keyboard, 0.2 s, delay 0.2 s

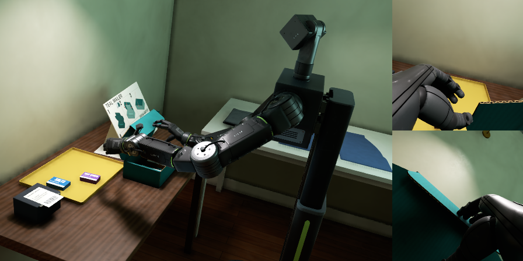R -75 724 1552, -84 46 29, -43 -89 15, 81, tips 13 -10 103, 18 86 105, 3 90 105, -10 89 102, -24 88 86. L -234 714 1375, -6 58 82, 100 2 6, 24, tips 13 -21 105, 18 -58 105, 3 -58 106, -10 -59 103, -23 -60 92. Base. Camera 913, 5 40 91, 99 -13 0

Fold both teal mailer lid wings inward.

R> index 0 1 -1 ring 0 1 0 L> x1
